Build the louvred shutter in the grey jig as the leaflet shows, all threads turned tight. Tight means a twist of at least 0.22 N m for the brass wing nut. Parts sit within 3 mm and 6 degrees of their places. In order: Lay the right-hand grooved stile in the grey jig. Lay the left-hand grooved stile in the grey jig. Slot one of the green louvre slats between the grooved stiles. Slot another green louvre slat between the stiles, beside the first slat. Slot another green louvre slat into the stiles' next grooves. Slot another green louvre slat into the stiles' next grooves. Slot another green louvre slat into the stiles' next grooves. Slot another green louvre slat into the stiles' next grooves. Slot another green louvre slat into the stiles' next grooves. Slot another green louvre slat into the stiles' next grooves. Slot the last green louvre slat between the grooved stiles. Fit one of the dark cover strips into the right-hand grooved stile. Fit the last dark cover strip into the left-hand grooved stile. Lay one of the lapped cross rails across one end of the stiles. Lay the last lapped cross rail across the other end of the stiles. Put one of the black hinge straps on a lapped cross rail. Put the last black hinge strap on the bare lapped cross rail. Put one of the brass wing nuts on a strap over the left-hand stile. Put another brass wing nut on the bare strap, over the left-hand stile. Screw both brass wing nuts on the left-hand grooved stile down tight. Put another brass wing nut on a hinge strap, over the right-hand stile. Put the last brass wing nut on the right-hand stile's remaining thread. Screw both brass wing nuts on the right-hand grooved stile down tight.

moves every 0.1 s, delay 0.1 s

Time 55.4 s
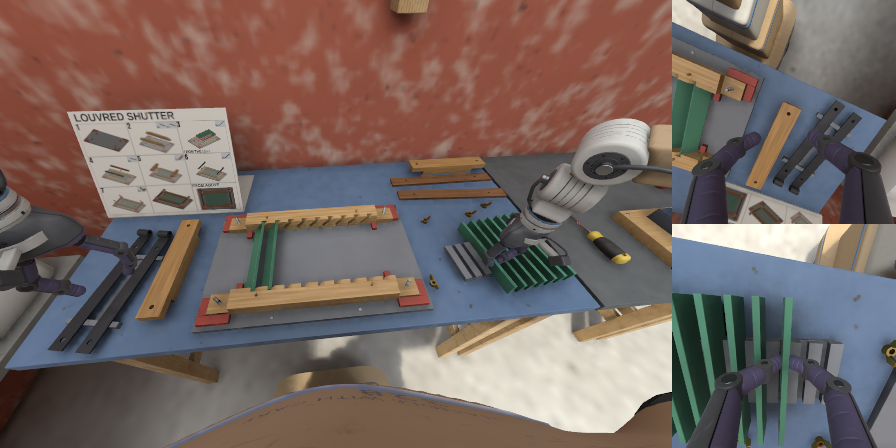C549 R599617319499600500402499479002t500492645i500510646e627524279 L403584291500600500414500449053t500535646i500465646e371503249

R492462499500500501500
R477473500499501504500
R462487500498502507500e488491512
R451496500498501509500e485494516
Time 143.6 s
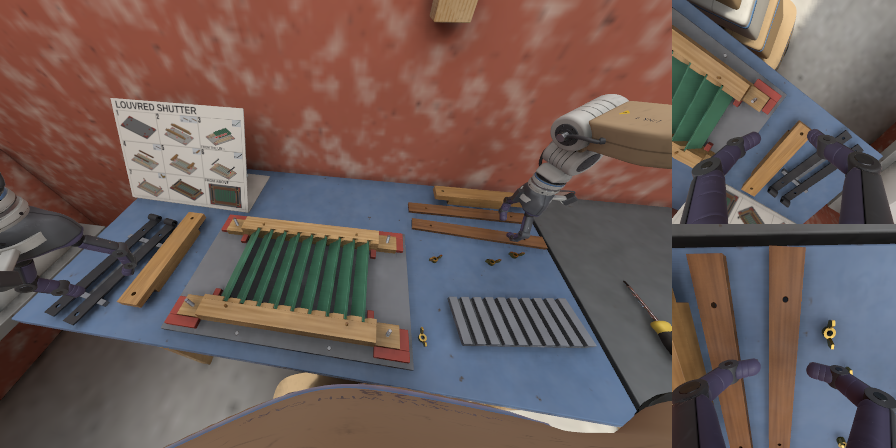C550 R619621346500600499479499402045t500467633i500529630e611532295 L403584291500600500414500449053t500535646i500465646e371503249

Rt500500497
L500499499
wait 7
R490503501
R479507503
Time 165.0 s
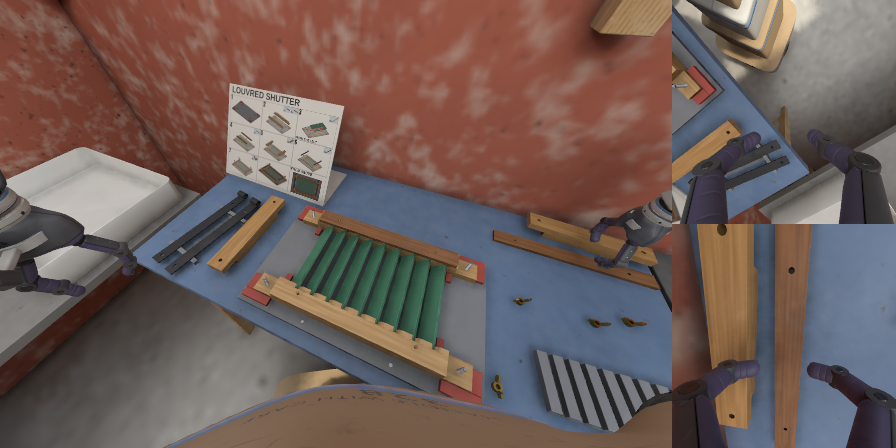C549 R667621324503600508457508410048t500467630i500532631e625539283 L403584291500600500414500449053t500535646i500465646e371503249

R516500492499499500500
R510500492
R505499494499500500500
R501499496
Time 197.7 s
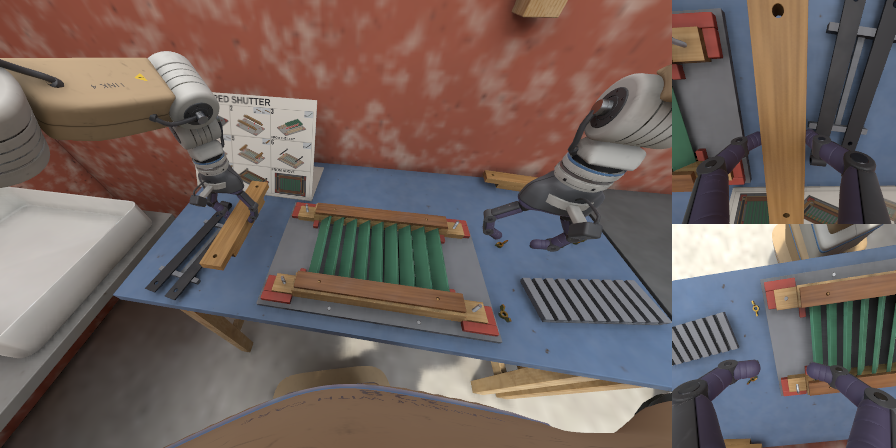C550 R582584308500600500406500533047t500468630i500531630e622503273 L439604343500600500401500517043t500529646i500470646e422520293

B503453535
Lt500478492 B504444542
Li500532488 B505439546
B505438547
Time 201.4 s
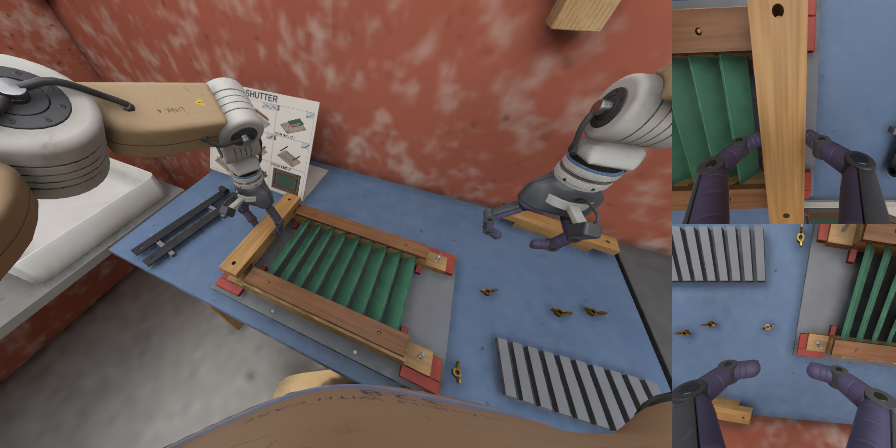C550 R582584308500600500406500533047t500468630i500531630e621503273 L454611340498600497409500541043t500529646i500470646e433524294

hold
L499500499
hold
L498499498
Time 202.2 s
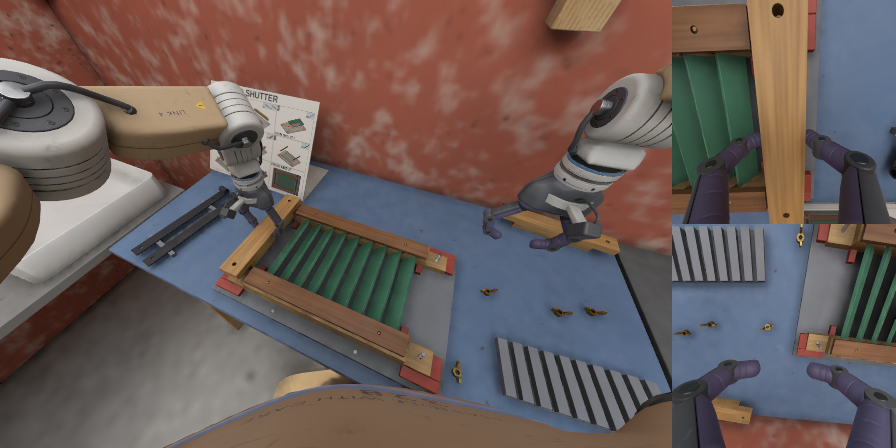C550 R582584308500600500406500533047t500468630i500531630e622503273 L454612340498600497409500541043t500529646i500470646e432524294

L500499497
L499500498
L499499499
L498499499
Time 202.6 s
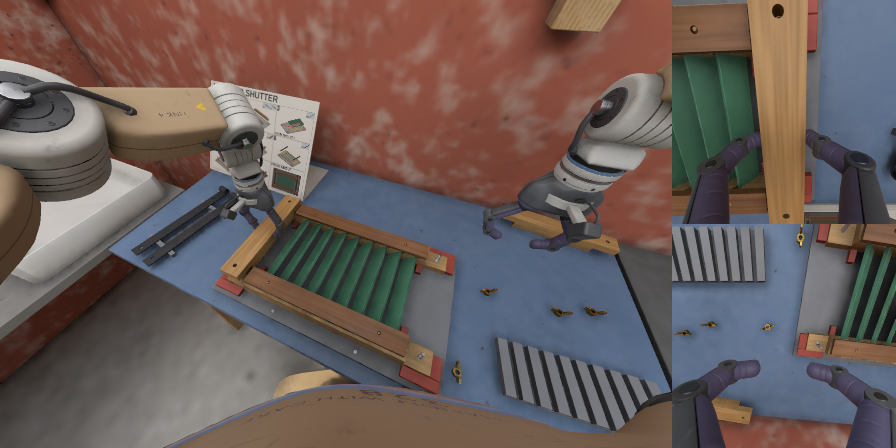C550 R582584308500600500406500533047t500468630i500531630e622503273 L454613340498600497409500541043t500529646i500470646e432525294

L498501498
L498503498502500499500
L498504498
L498504498
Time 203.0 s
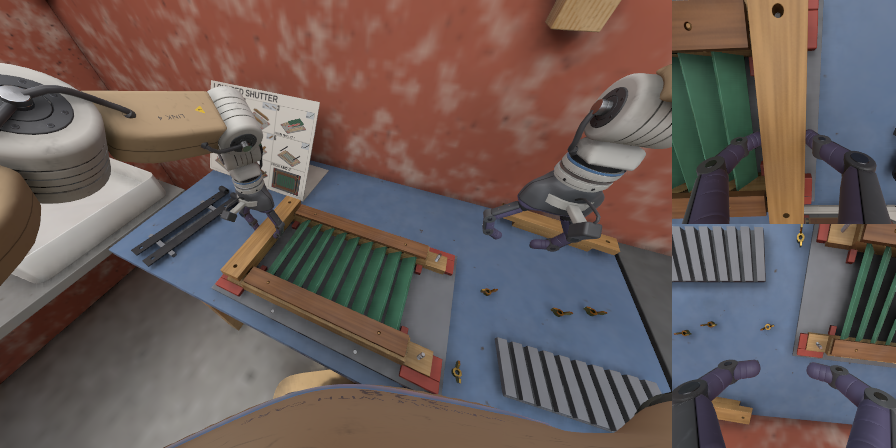C550 R582584308500600500406500533047t500468630i500531630e622503273 L454614340499600499409500541043t500529646i500470646e431526294

L499504498
L499504498i500534487
L499504498
L499504498
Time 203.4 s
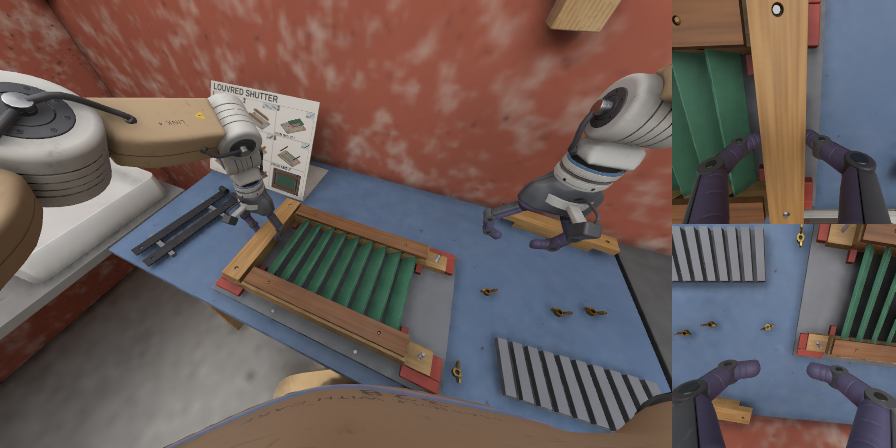C550 R582584308500600500406500533047t500468630i500531630e621503273 L454617340499600499409500541043t500529646i500470646e431527295

L499504498
L499503498
L500503498
hold
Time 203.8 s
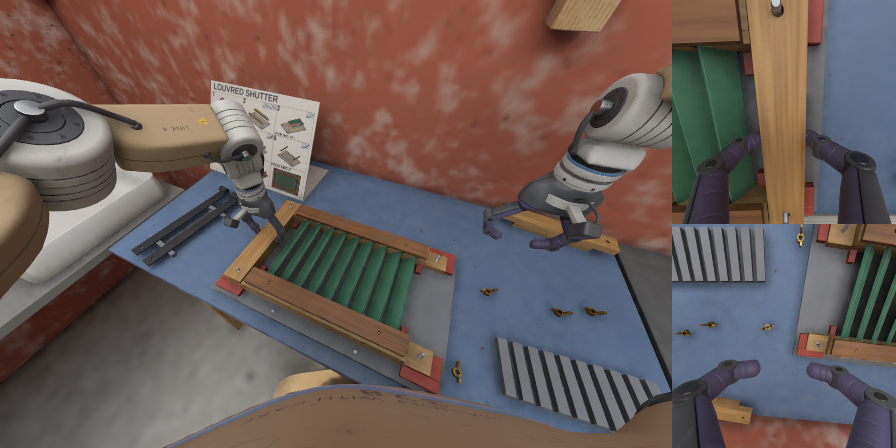C550 R582584308500600500406500533047t500468630i500531630e622503273 L454619340499600499409500541043t500529646i500470646e431529295

L499500498
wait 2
Lt500480494i500530490
Lt500492498i500513497
Lt500501500i500499500
Lt500503500i500497500
Lt500505500i500496500
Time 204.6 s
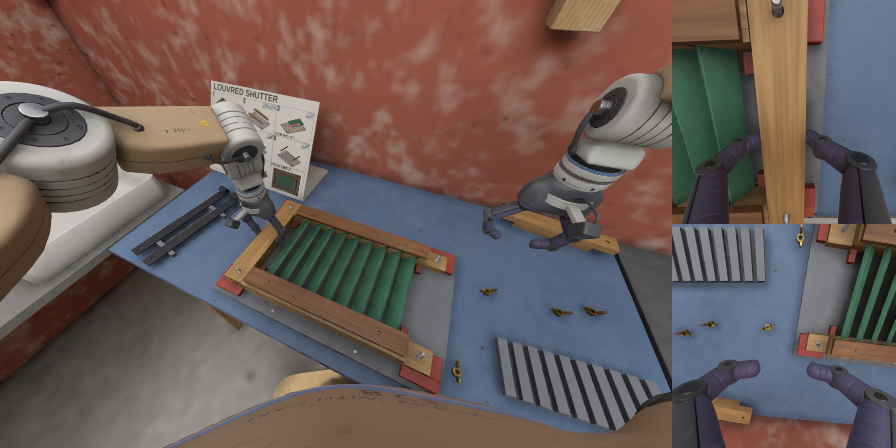C550 R582584308500600500406500533047t500468630i500531630e621503273 L454619340499600499409500541047t500531646i500468646e431529295

Li500497500
hold
Lt500502500
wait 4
Rt500500501i500501501
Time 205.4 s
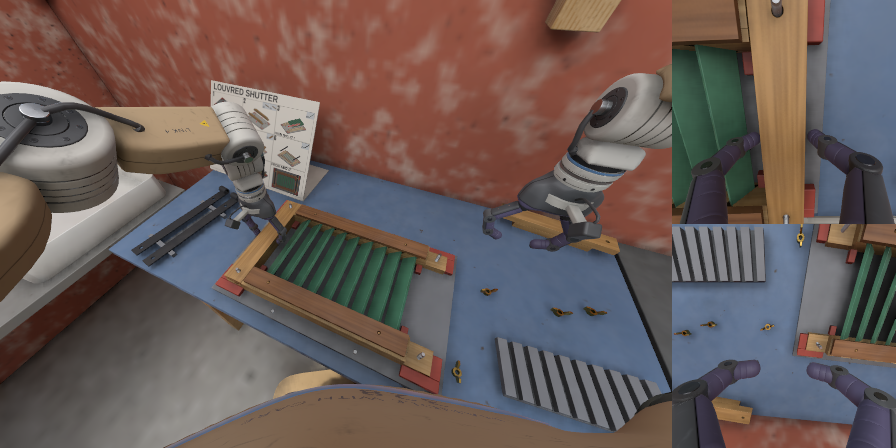C550 R582584308500600500406500533047t500468630i500531630e621503273 L454620340499600499409500542054t500536646i500465646e431529295

Rt500493508i500509508
Rt500481515i500523515
Rt500465515i500535515
Rt500466509i500530510
Rt500477502
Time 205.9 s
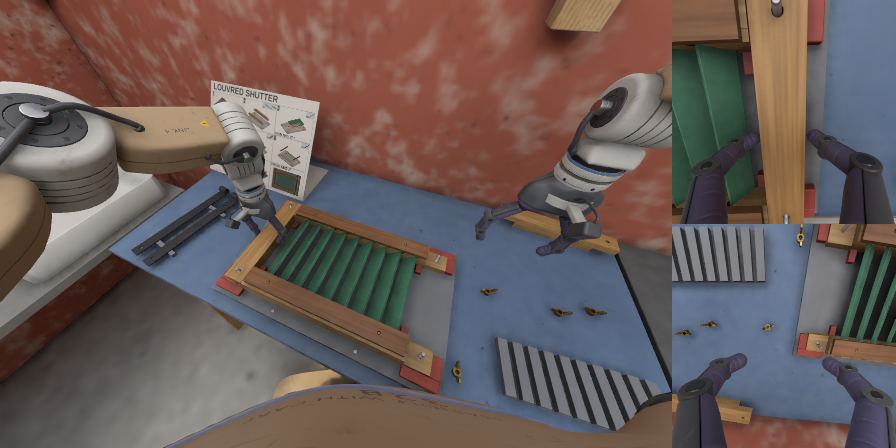C550 R582584308500600500406500533101t500442646i500559646e621503273 L454619340499600499409500542054t500536646i500465646e431529295

Rt500490499i500510500
hold
Ri500503499
R505500503500505500500t500509500i500491499 L499495498
R520506513501517502500t500513500i500488500 L499486498
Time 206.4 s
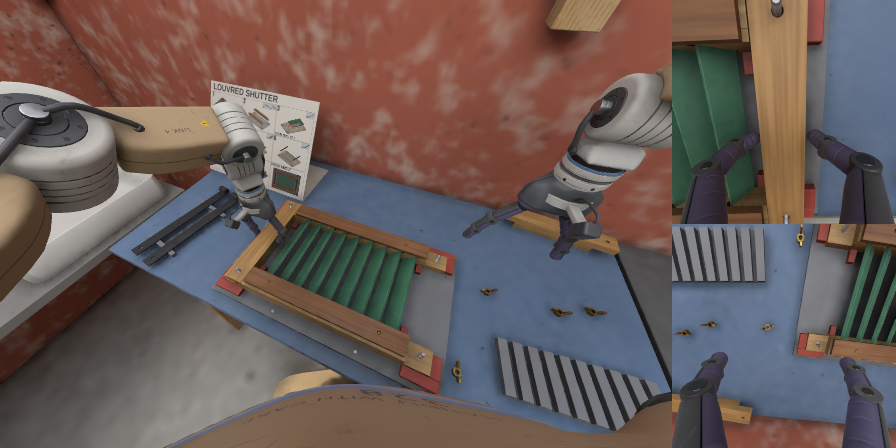C550 R582584308500600500406500534126t500426646i500574647e622504273 L454619340499600499409500542054t500536646i500465646e431529295

R536512523502528503500i500489500 L499475497
R548516530503536504500t500508499i500489499 L497464495500499500500
R552517533504540503500t500506500i500489500 L488462488500494500500
R553517533505541503500t500505500i500489500e508516498 L473468474500486500500
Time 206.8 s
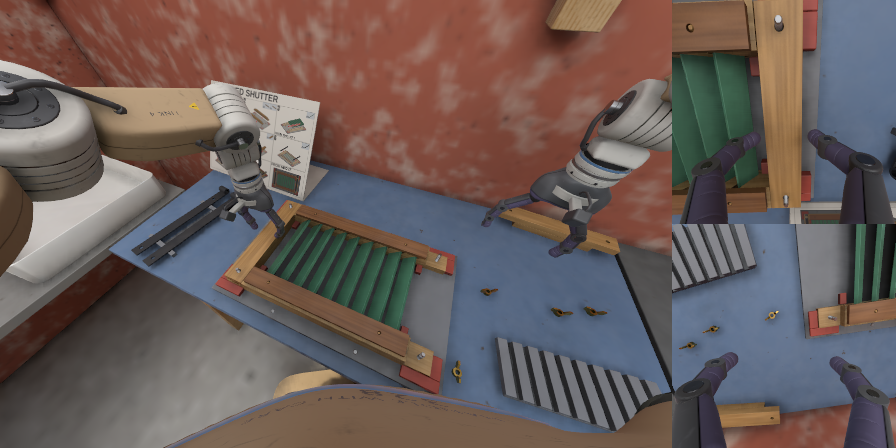C550 R598590318495600503427495569102t500440646i500558647e628513271 L454608340499600500409499540054t500536646i500465646e426520293

R551517533506540502500t500506500i500488500 L461477463499481500500e446476485
R552517534506542501500t500507500i500490500 L455480458499477499500e441477478
R551517533506541500500t500507500i500496500e497516513 L456482457499477499500e447480474
R552517534506541499500t500508500i500496500e494518518 L457482457499477500500e452482470
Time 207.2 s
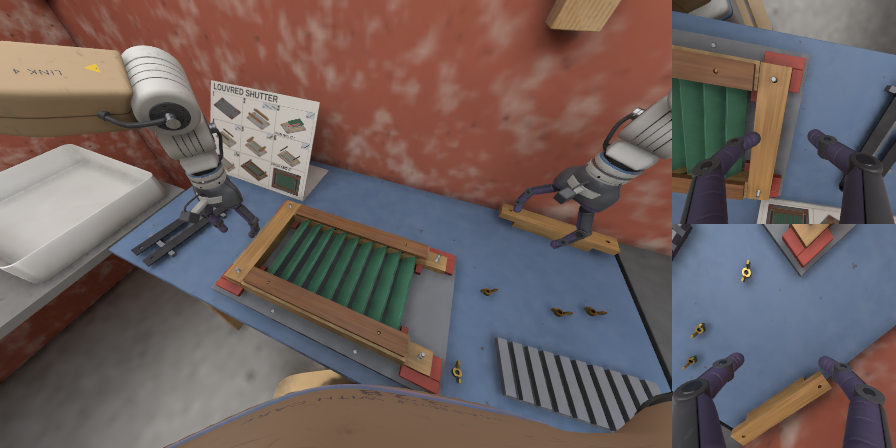C550 R619598333496599511477488597081t500448646i500546647e629518273 L439599326500600500401500514054t500536646i500465646e402511285

R553517534507541498500t500508500e489520524 L456483457499477500500e455486467
R553517535507541497500t500501500i500491499e481522532 L455482457499476500500e457486462
R545517531506536497500t500498500i500499500e475523535 L455483457499477500500e461488459
R531518522505527498500t500501500 L455482457499477500500e463492456
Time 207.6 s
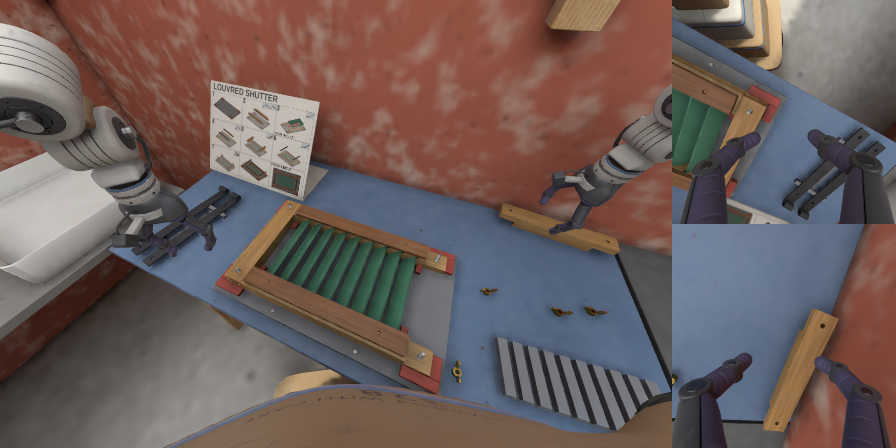C550 R641605347506598518532481593070t500454646i500541646e622526284 L421592309500600501402500481054t500536646i500465646e383504268

R517516513503516498500t500503500 L458483459499478500500e469494456
R507512505 L464485464499481500500e477496461
R501507502 L473489472498485500500e484499471
L483493482498490500500
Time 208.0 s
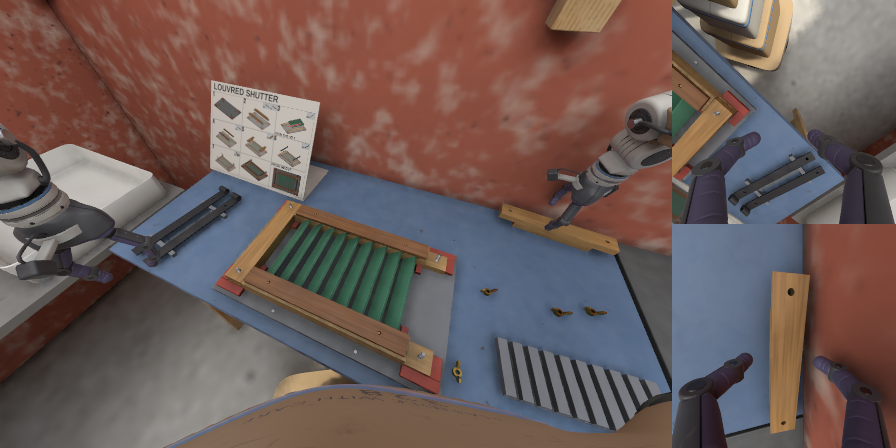C549 R649612352511598519549478584070t500456646i500543647e618532290 L405586294501600501411501455054t500536646i500465646e372503251

R499500500501500500500 L490496491499495501500
R499499499 L495498496
hold
hold
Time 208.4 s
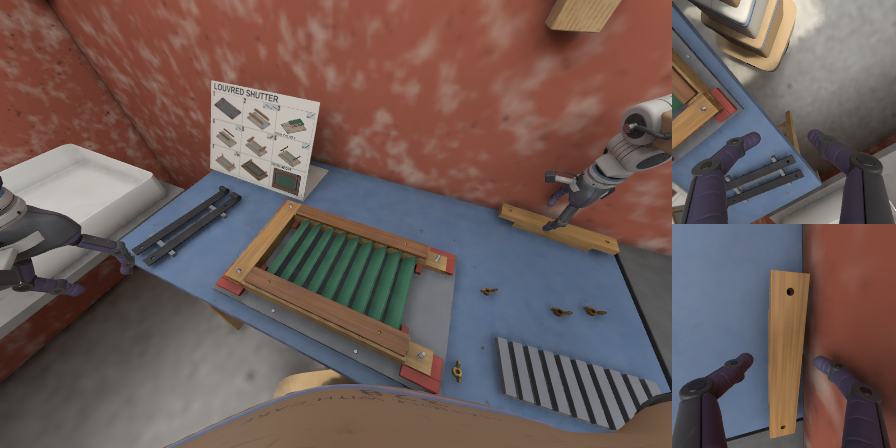C549 R648613352511597519549478584070t500456646i500543647e618532290 L402584291500600500414500449054t500536646i500465646e370504249

hold
hold
L500499499
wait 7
R509500495
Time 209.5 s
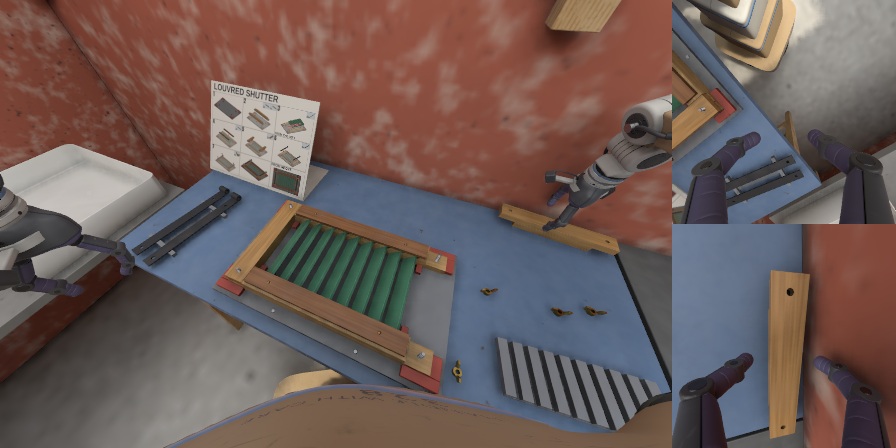C549 R648613352511597519549478584070t500456646i500543647e618532290 L402584291500600500414500449054t500536646i500465646e370504249

R518502491
R521505490e494514506 L500499499
R519508491e491517507
R512513494e492517507
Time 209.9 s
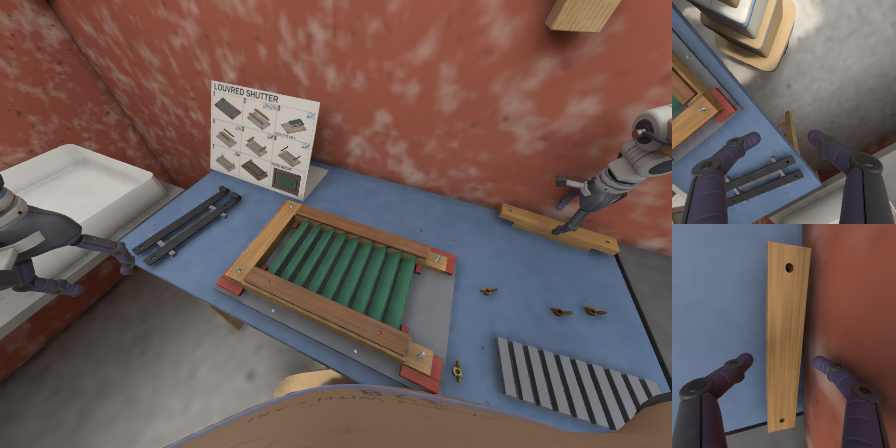C549 R656615349511597519549478584068t500456646i500541647e617536291 L402585291500600500414500449054t500536646i500465646e370504249

R504517497e495515505
R499517498i500504500
R499515498t500506500i500495500
R499510499t500512500i500488500
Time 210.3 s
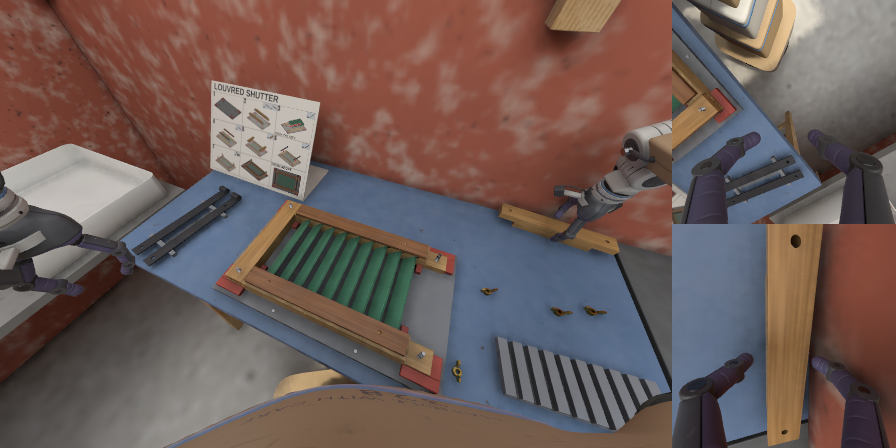C549 R658622349511597520549477584066t500457646i500540647e616541292 L402585291500600500414500449054t500536646i500465646e370504249

R498506499t500512500
Rt500512500i500500499
Rt500501499i500496499
Rt500507498i500484496
